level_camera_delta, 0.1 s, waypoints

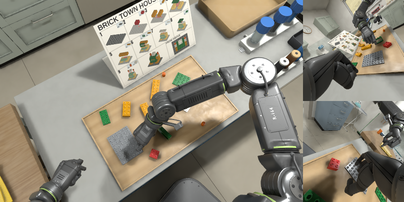R -13 821 167, 0 100 0, -66 0 -75, 27, tips 13 12 91, 13 67 92, 5 37 63, -8 34 56, -18 33 50. L -222 756 60, 20 95 25, -37 31 -88, 0, tips 17 -37 68, 15 -40 105, 5 -37 62, -8 -34 55, -19 -32 50. Base. Camera 1733, 1 93 38, 100 -1 0

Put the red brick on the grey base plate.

R522501472500472500501t500499500i500501500m500500500r500500500l500500500 L499500500499499500500t500500500i500500500m500500500r500500500l500500500
